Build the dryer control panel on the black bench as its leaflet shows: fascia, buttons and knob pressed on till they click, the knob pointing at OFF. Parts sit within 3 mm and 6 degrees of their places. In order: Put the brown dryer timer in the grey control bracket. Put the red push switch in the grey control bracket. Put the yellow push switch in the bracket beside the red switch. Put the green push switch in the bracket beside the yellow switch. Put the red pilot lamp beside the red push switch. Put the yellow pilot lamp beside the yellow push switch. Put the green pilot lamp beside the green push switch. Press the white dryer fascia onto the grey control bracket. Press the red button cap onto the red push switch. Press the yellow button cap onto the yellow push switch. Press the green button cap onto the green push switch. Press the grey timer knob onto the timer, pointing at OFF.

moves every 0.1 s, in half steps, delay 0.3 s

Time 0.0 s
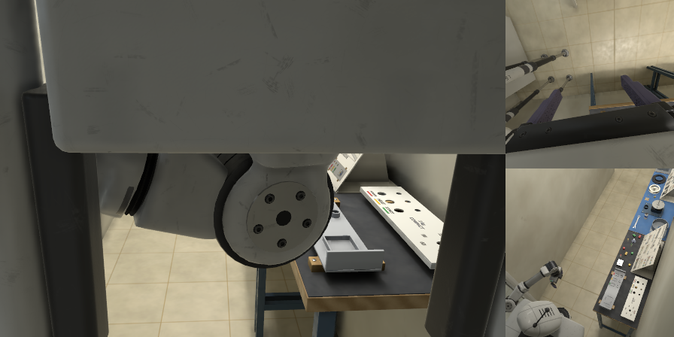C519 R455537396496600501481499598110e423502315

hold
B501501500
B505504498
B511508496
B516512494
B522515492
B527519490
B532522489
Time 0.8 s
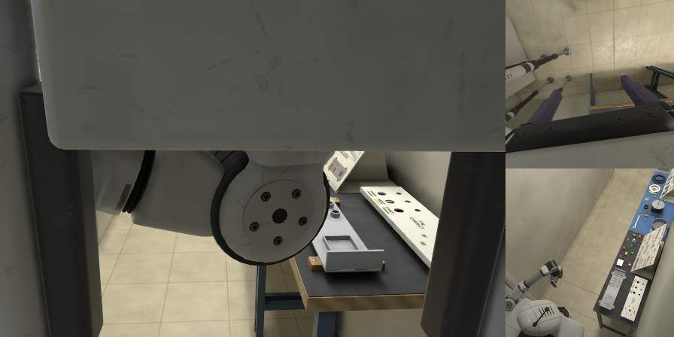C519 R454537398496600501481499598110e421502318

B536526487
B540529486
B545532484
B549534483
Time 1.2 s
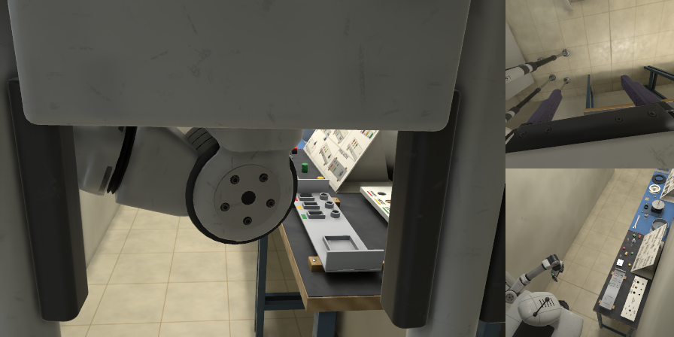C519 R449537409496600501484499599110e414502330

B552537481
B555539480
B558541479
B560542479
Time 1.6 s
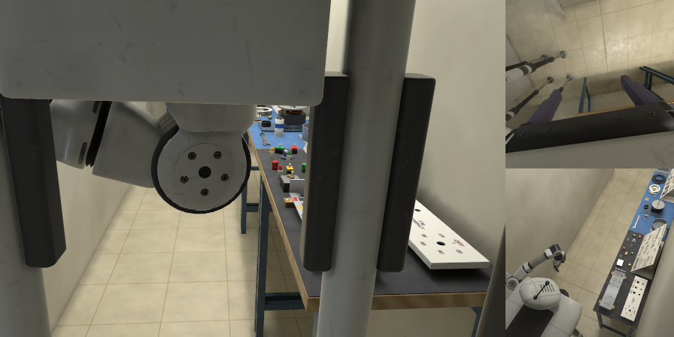C519 R441537429496600501488499599110e402502351

B561543478
B563544478
B564544477
B564544477
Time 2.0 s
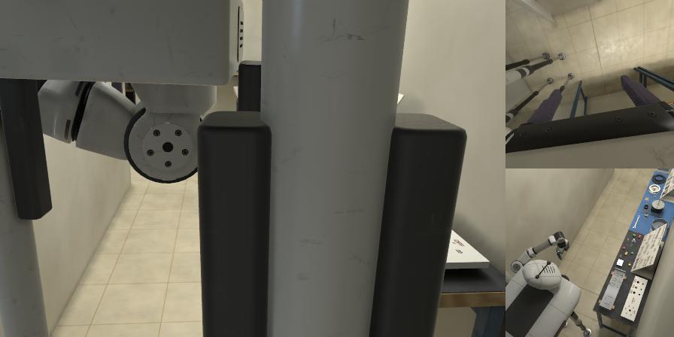C519 R431537455496600501494499600110e388502379

B563544477
B562544478
B561543478
B560542479
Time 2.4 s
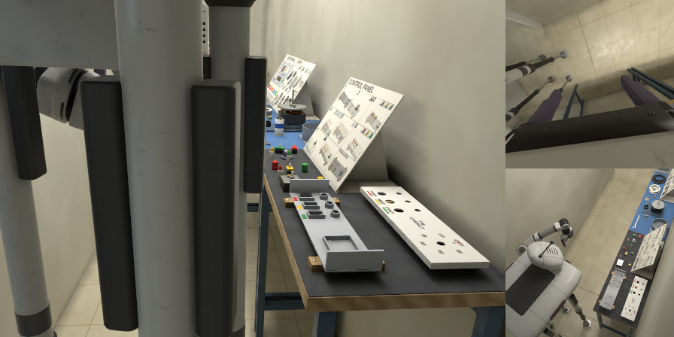C519 R423537484496600501501499600110e375502411

B558541479
B555539480
B552536481
B548534483
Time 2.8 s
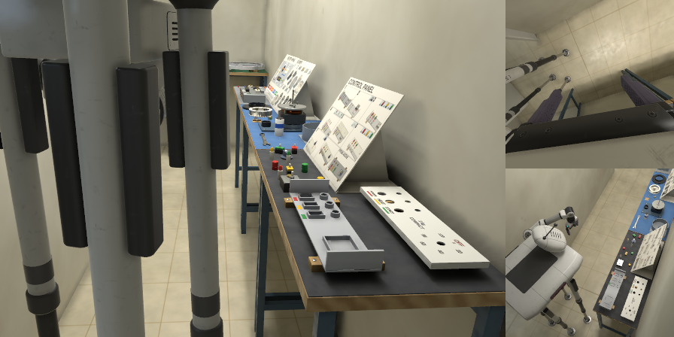C519 R416537513496600501507499600110e364502443

B545532484
B540529486
B536525487
B531522489
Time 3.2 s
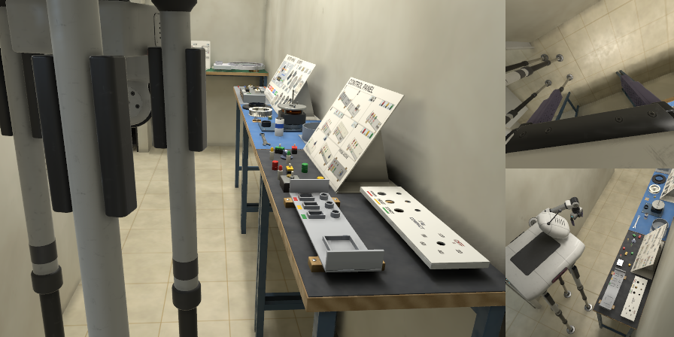C519 R412537538496600502513499599110e356502471

B526519490
B521515492
B516511494
B511507497
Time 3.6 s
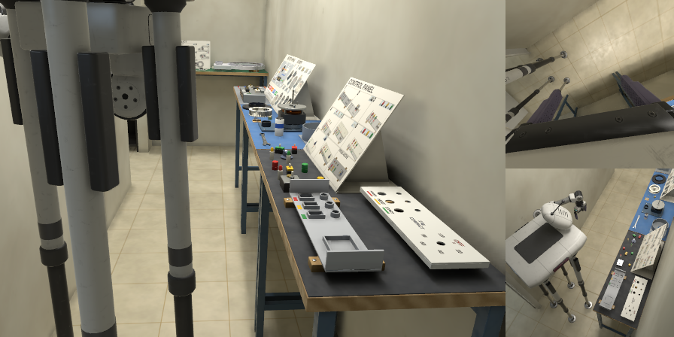C519 R410537555497600502516499599110e351502491

B505504499
hold
hold
hold
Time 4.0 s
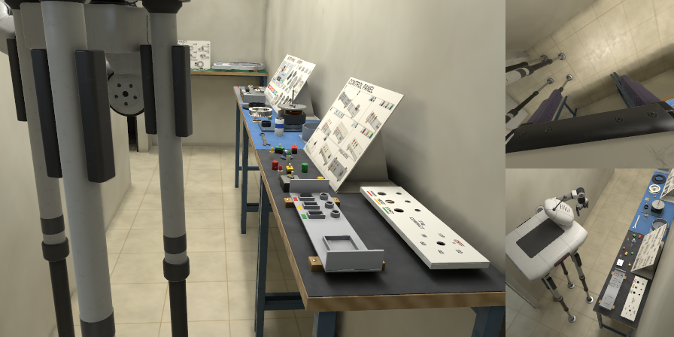C519 R409537564497600502518499598110e349502500

hold
hold
hold
hold
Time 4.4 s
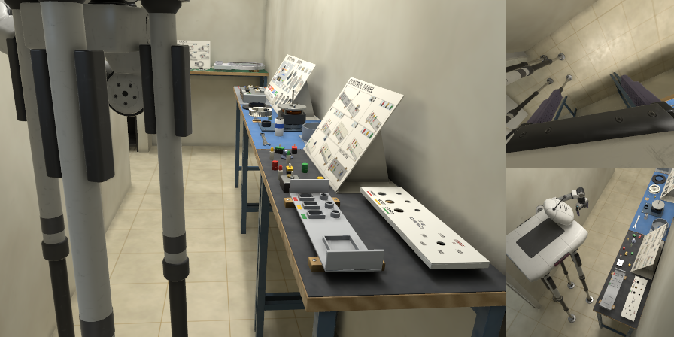C519 R409537564497600502518499598110e349502500

R503502503500504500500
R513504506501508501500
R523506513501516501500
R535508518503524500500
R547510523504532501500
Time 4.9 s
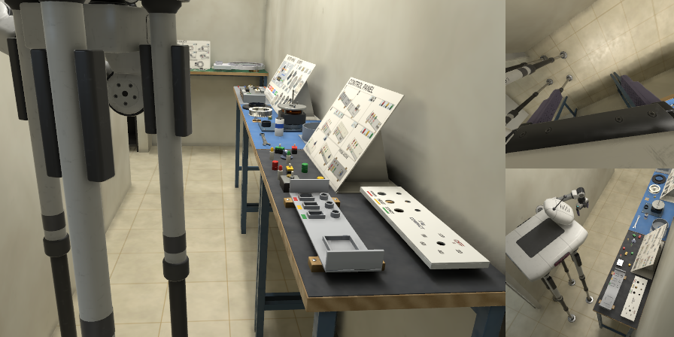C519 R409537564497600502520499598110e349502501

R559512524504538501500
R571514526506546503500
R579516526507552501500
R590518522507558501500
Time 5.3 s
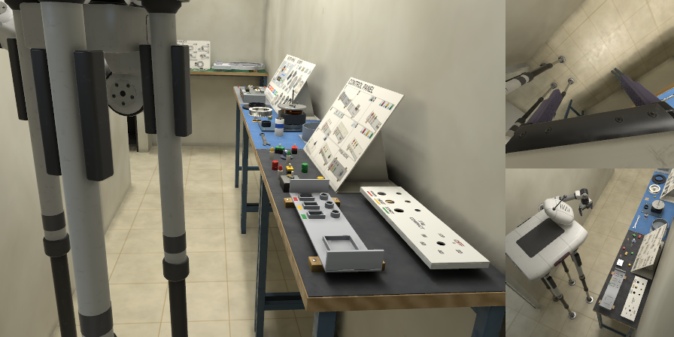C519 R417539568496600505537497593110e350502508

R603520517508562500500
R614520511510568501500
R621522504510572501500
R624522493510576501500e562510599
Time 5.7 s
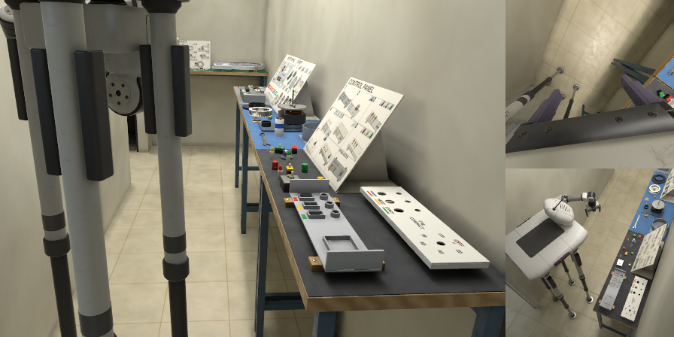C519 R435543572498599511569494572110e355502524

R628522481510578501500e570510595
R629520471511578499500e580508591
R628520459513578501500e588504585
R625520448513578498500
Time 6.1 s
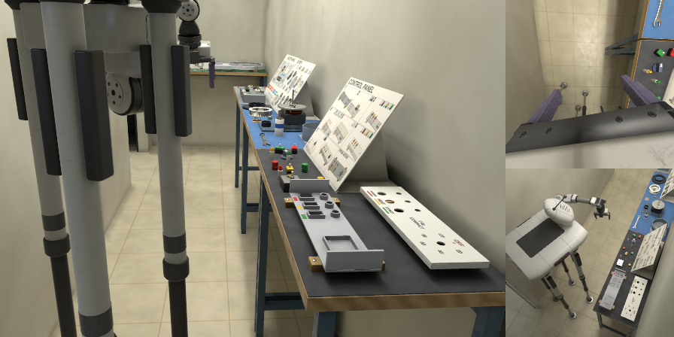C519 R460547571504598517596491527110e367503543

R620520438513576498500
R611518430513574498500
R601516424513572498500
R589514422510568498500e590510543
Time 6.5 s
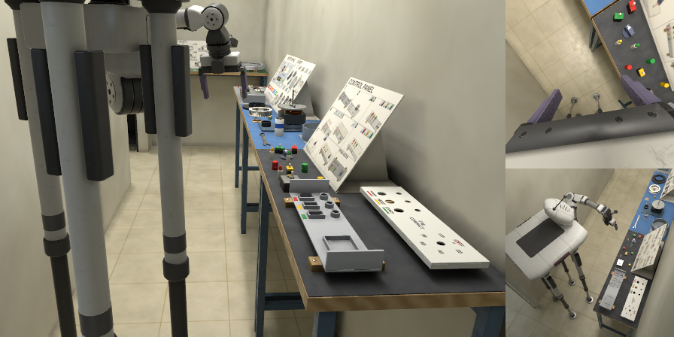C519 R486551561515597520595491472110e385504560

R578514422508562497500e588512536
R568512424508558497500e579510528
R556510429508552497500e572504519
R545510435508544497500e563504514
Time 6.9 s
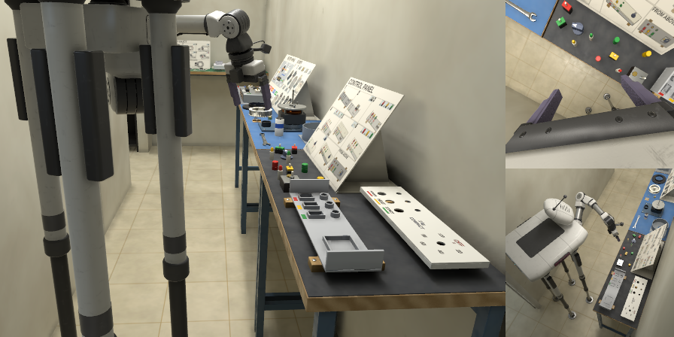C519 R506554545526595518570495429110e405504570

R535508446506536497500
R526506456503528497500
R518504468503520497500
R510502480501512499500
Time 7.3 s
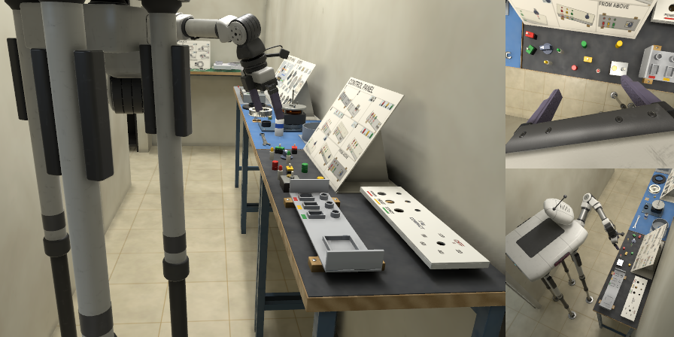C519 R516557530533593514541499409110e421505574

hold
hold
hold
R508520491500504497462
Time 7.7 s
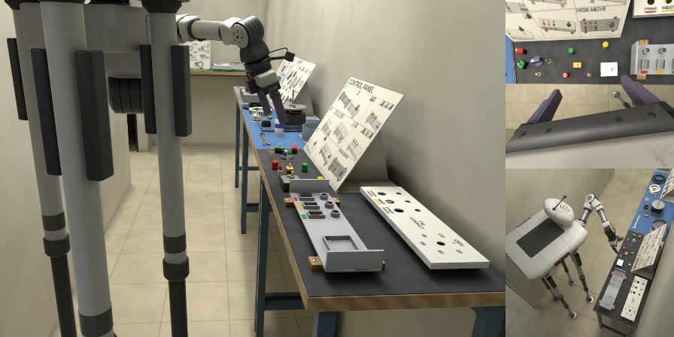C519 R519557524536593511529500404110e428505575

R515544481503508494500
R523568472502512491500
R527580467504514490500
R531586463502516489500
R529584462502514489500e553548513
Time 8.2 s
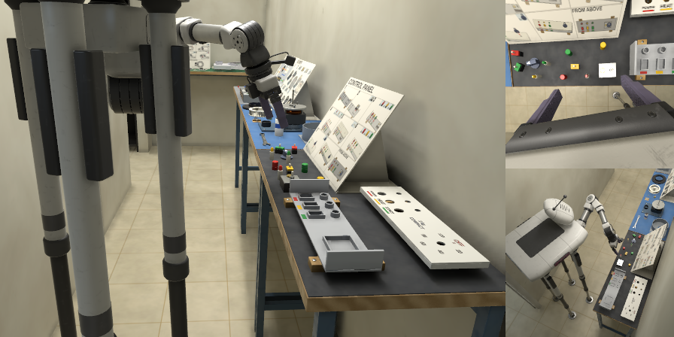C519 R521562522538592510526500403110e430506576

R524572468501512490500
R518556474500510492500
R511530485
R503510494
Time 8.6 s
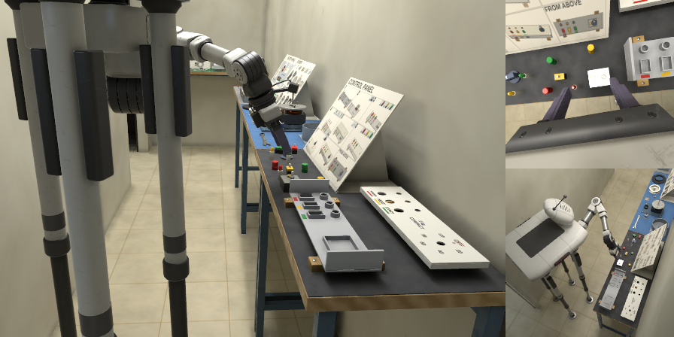C519 R526579515545589507516500401072e440514578

R500500500500502500500
hold
hold
R511514502
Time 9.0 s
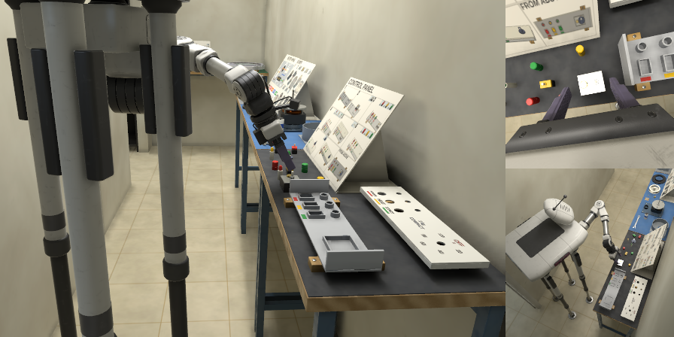C519 R528586511548587505512499401072e444519578

R521530503
R520548502
R510556501
R503548500
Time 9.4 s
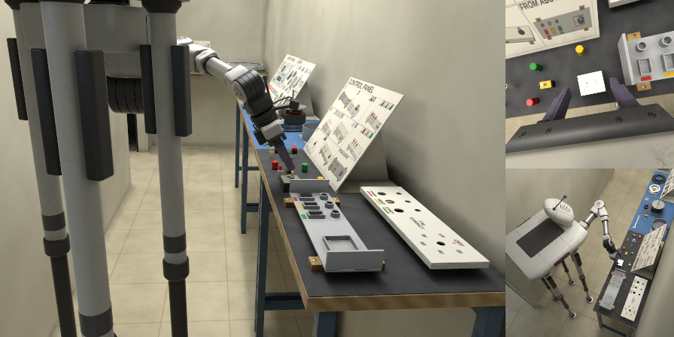C519 R529587511548587505511499401072e445520578

R501532501
R500514500
hold
hold
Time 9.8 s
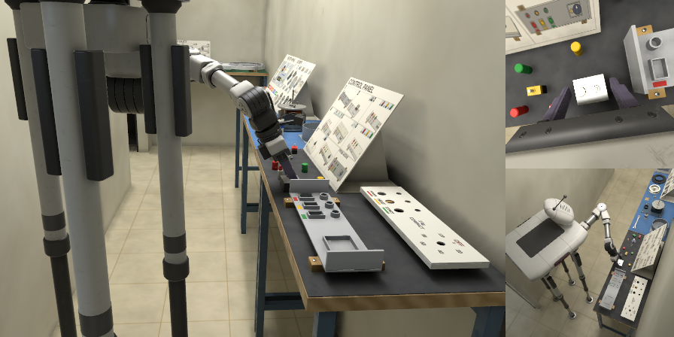C519 R532597511548587505511499401072e449526579

R500500500500500500460
R500500500500500500460
R500500500500500500460
hold
R500500500500500500460
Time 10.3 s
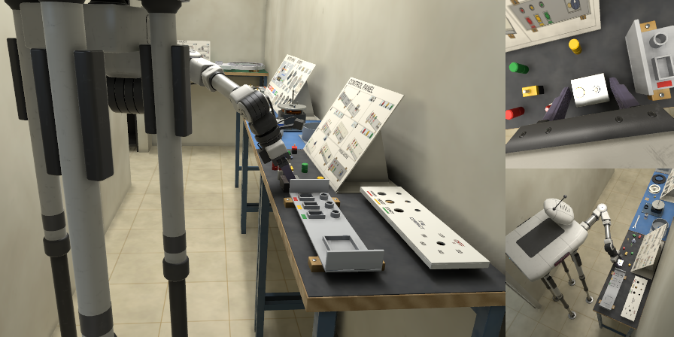C519 R532599511548587505511499401072e449528579

R500500500500500500490
R500500500500500500490
R500500500500500500490
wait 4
R500478500
R501452499
R502426491e498448493
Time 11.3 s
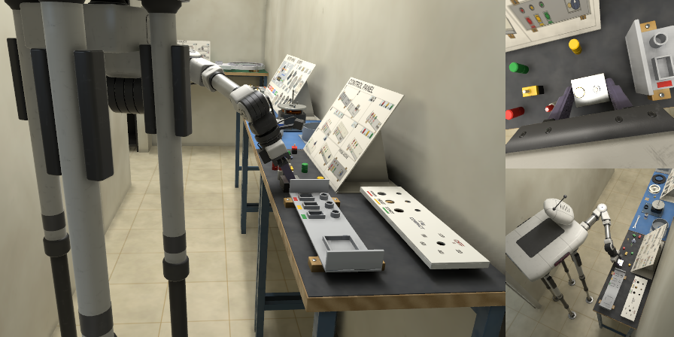C519 R532599511548587505511499401059e449528579

R503420476
R511440443
R519470413500502500500
R526490394
